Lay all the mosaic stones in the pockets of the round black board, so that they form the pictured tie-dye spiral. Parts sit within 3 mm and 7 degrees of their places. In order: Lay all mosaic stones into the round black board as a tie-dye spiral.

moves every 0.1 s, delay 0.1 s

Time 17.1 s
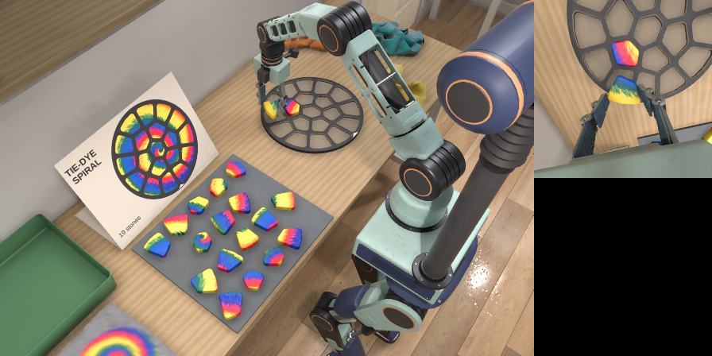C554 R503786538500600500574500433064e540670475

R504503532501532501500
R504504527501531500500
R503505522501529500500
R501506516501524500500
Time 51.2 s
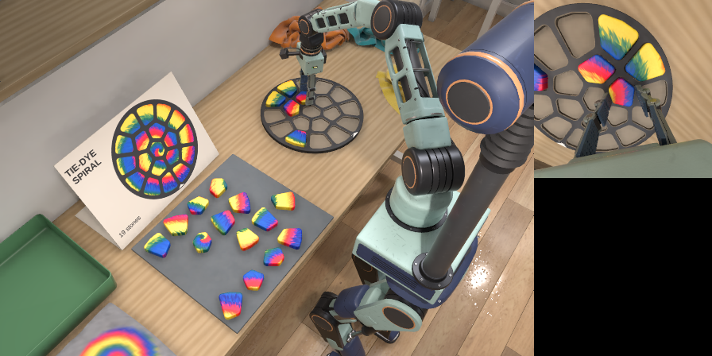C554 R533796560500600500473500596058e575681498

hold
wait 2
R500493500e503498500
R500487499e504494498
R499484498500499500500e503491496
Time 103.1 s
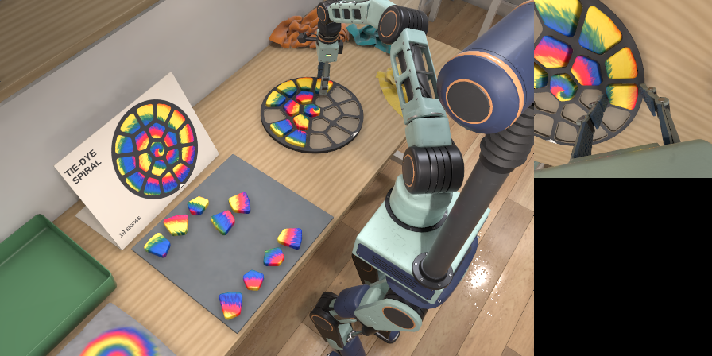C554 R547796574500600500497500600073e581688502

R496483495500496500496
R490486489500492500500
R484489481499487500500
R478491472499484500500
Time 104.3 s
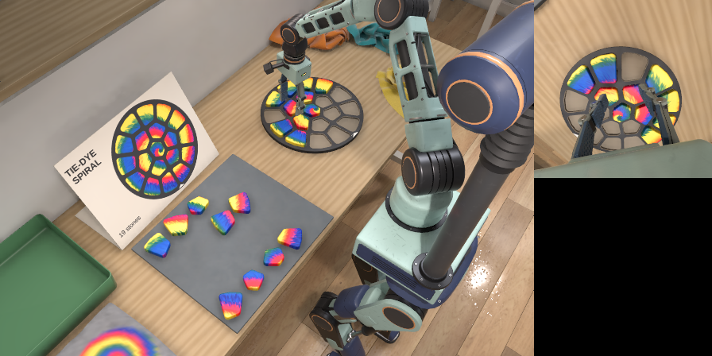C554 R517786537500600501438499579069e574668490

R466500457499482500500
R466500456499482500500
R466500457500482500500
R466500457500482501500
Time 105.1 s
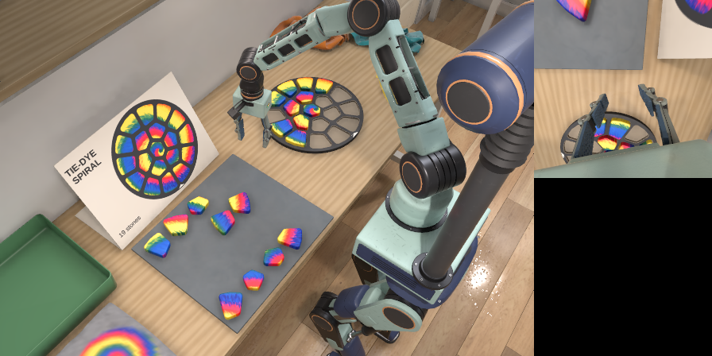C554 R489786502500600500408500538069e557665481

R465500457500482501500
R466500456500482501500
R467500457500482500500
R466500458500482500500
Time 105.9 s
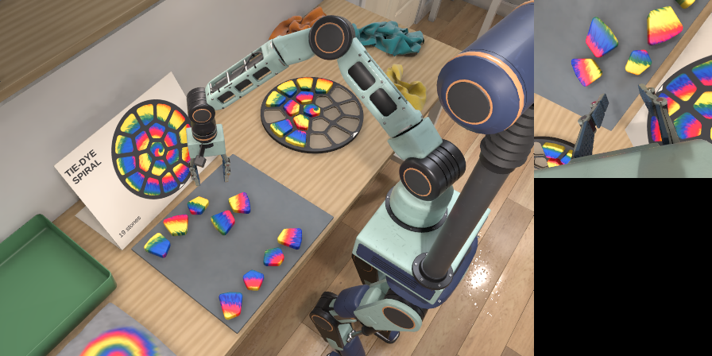C554 R459786464501600500401501484069e535672472

R480508474500484501500
R486510483500487501500
R490509488500490500500
R494507493500494500500e495510501
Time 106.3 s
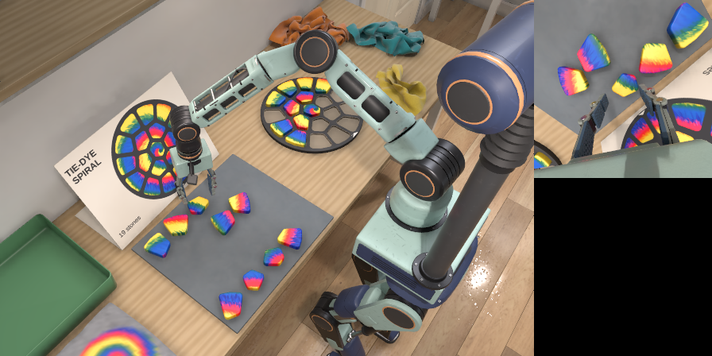C554 R450789453500600500408500461069e526678467

R497505496500497501500
R499502499
hold
R500500500
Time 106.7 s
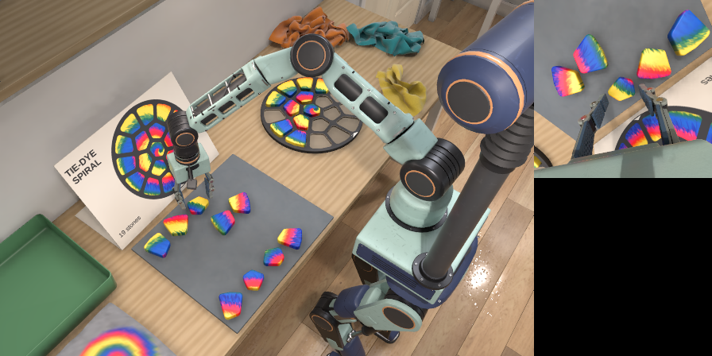C554 R449792451500600500411500455069e525681467

hold
hold
hold
R502504501
R503508502500501500500
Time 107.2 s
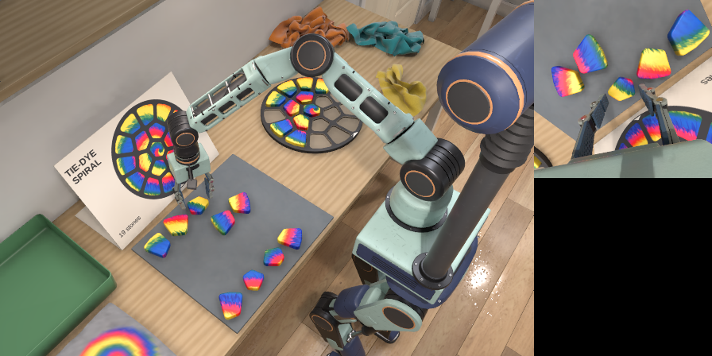C554 R449792451500600500410500455069e525681467

R502510501
R501509500
R500506499
R500503500
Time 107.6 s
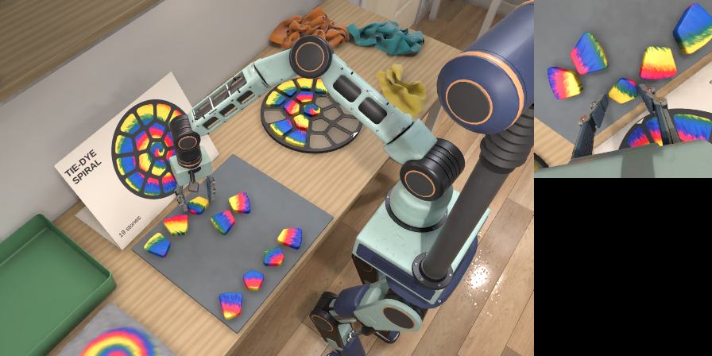C554 R449796451500600500410500456069e524683468

hold
hold
R500500500500500500488
hold
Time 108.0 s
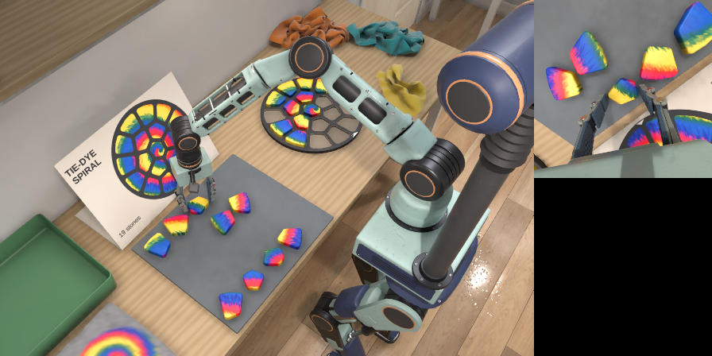C554 R449796451500600500410500456069e524683468

hold
hold
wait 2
R500493500
R500486500500501500500
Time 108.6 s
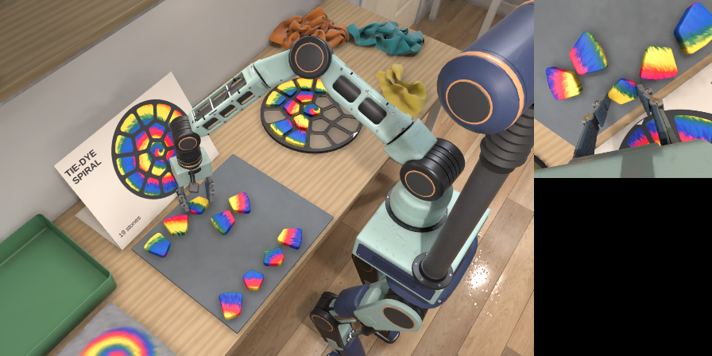C554 R449796451500600500410500456059e524683468

R502483501500504500500
R505483504499508500500
R511485510500515499500
R519488517500522499500
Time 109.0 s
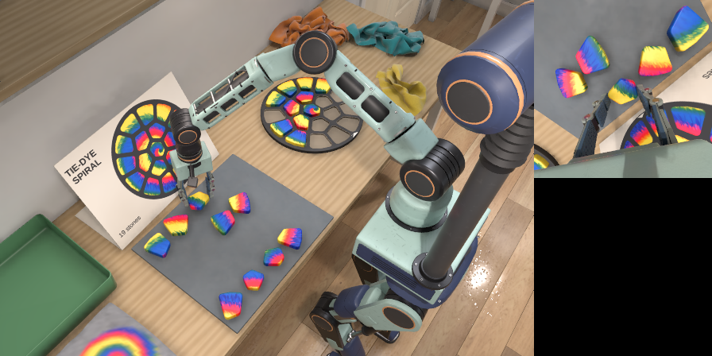C554 R450791452500600500408500460059e527679468

R527492523500527500500
R534495529500530500500
R539497533500532499500
R541499535500532499500
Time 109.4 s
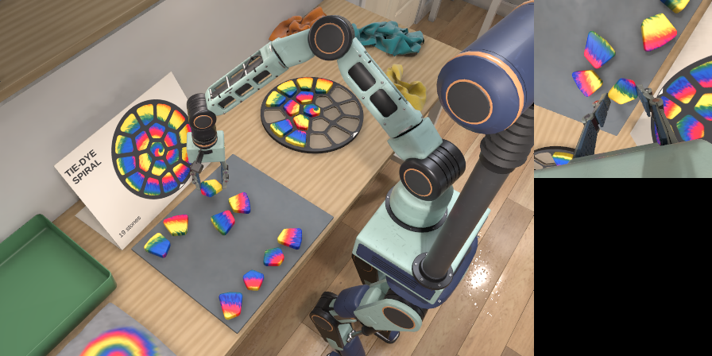C554 R459786460499600500400499493059e536669470

R542500535499532500500
R543500535499532500500e529484507
R543499535500531499500e527486505
R542499534500531499500e524487503
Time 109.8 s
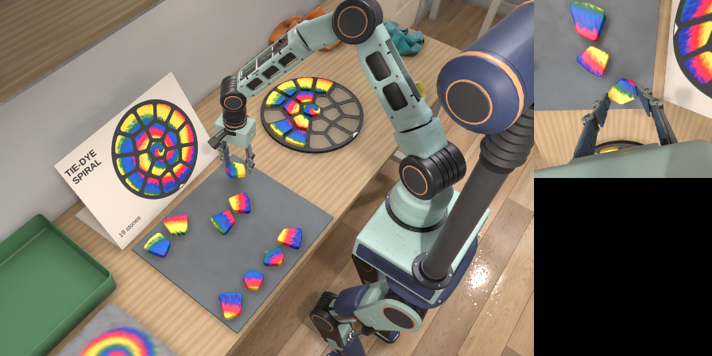C554 R478786475499600500409499541059e548661472

R541499534500531499500e523488502
R542500535500531499500
R542500535500531499500
R542500534500531499500
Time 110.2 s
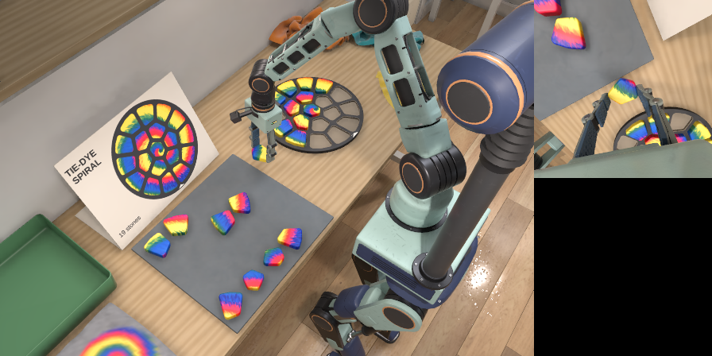C554 R498786492499600500443500582059e559655473

R542499535500531499500
R542500535500531499500
R542500535501531499500
R542500534501532499500
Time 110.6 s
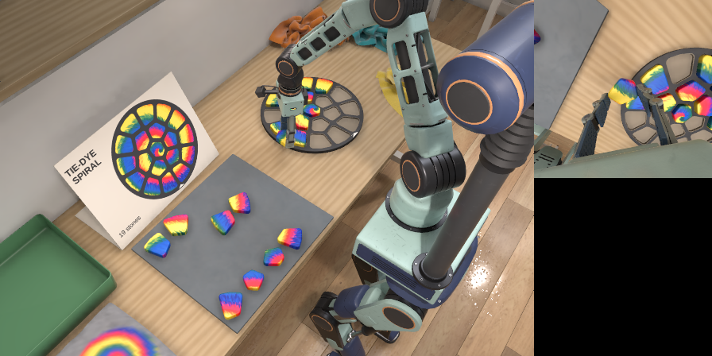C554 R517786507500600499486501599059e568652474

R539501532500532499500
R535502530500531500500
R531504525500530500500
R524505519501527499500
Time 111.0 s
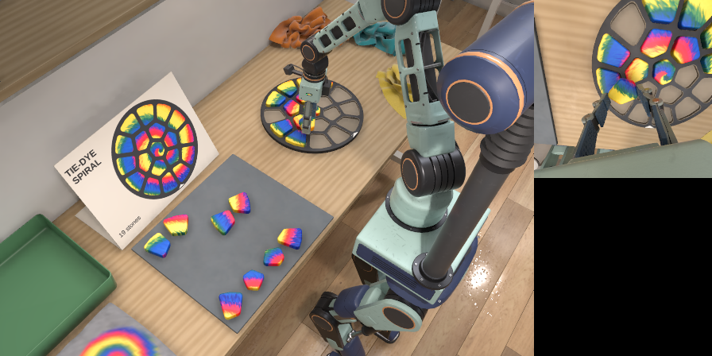C554 R532786519500600499529501596059e574652476

R517506514501522499500
R512506511501517499500
R508505507500511500500
R504503503500505500500
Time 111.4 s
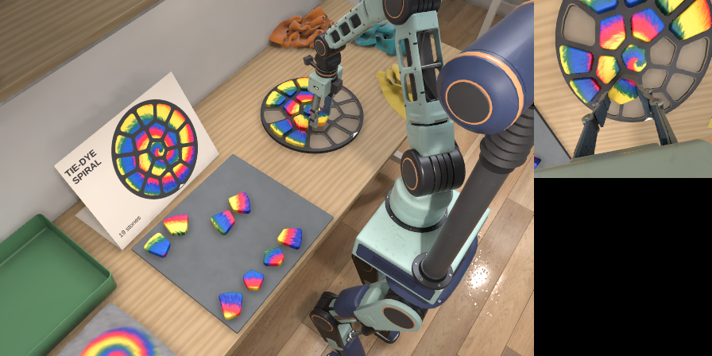C554 R542789527500600500564500576059e574654478

hold
R500500499500501500500
hold
hold
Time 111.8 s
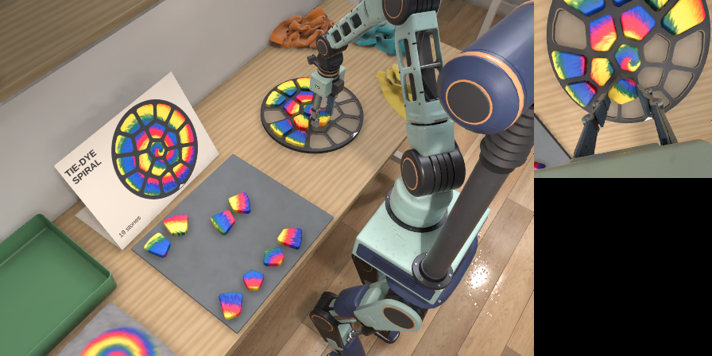C554 R543790528500600500568500573059e574655479

hold
R499506500500499500500
R498512500
R499513500
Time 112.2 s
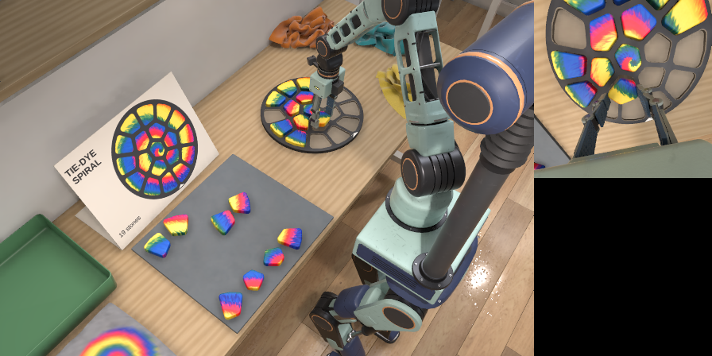C554 R543792528500600499568500573059e574655479

R499510500
R500507500
R500505500
R500504500
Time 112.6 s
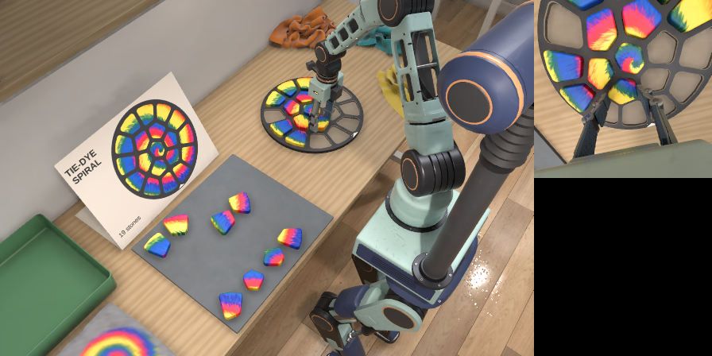C554 R543796528500600499568500573059e573658482

R500503500
hold
R500500500500500500507
hold
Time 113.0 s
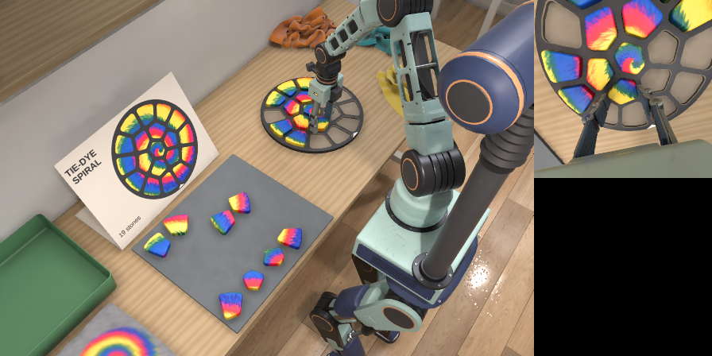C554 R543797528500600500568500573060e572659482

hold
hold
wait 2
R500494500
R500488500
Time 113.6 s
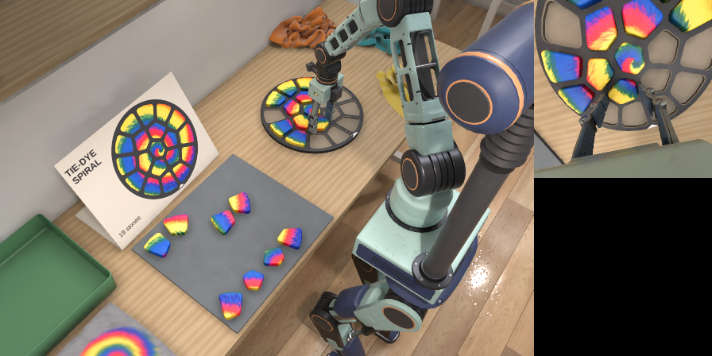C554 R543797528500600500568500573067e572659482

R499484498500499500500
R498483495500497500492
R496486487500494500500
R493488478500492500500e504487487
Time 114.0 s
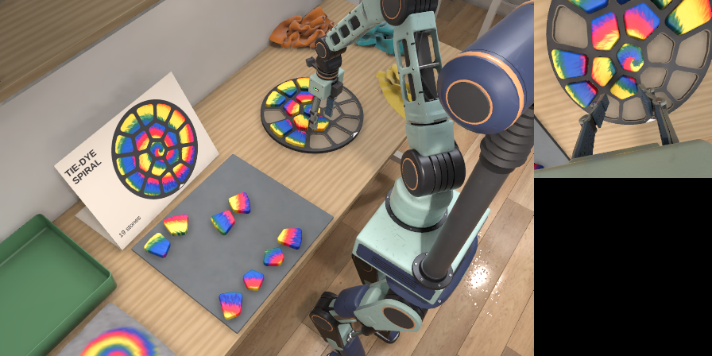C554 R542791527500600500567500575066e573655479

R490491468500491500500
R488494461500490500500
R486497455500490500500
R485499453499490500500
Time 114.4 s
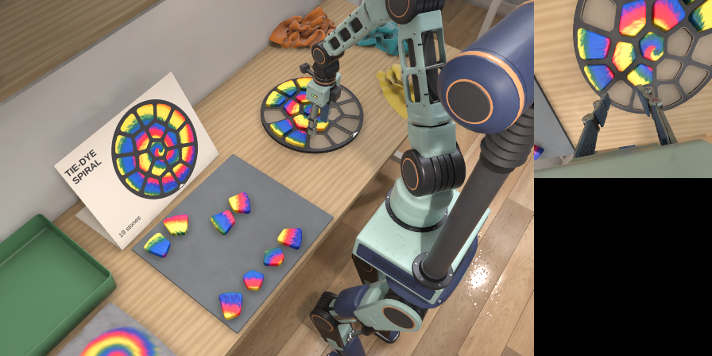C554 R539787514500600500556500583059e574648471

R485499451499490500500
R485499450499489500500
R484500450499489500500
R484500451499490500500
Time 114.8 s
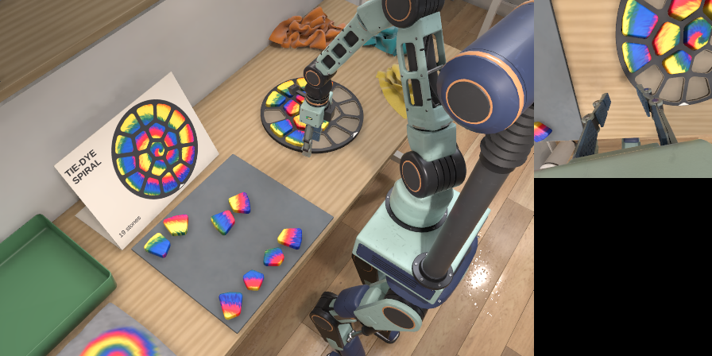C554 R532786493500600500542500591059e570643462

R485500452499490500500
R485500450499489500500
R485500451500489500500
R485500452500490500500
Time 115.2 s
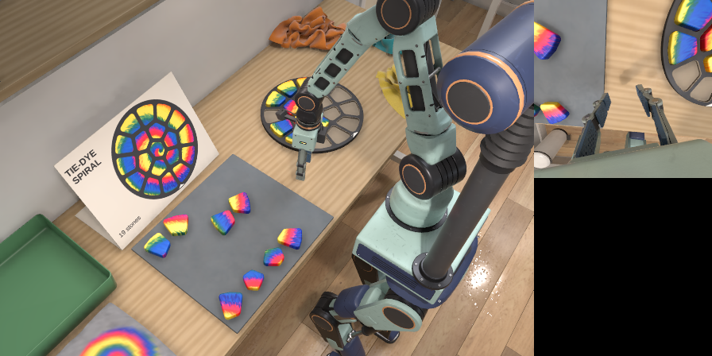C554 R526786474500600500529500596059e564640453

R484500450499490500500
R485500452499490500500
R485500452499489500500
R485500450499489500500
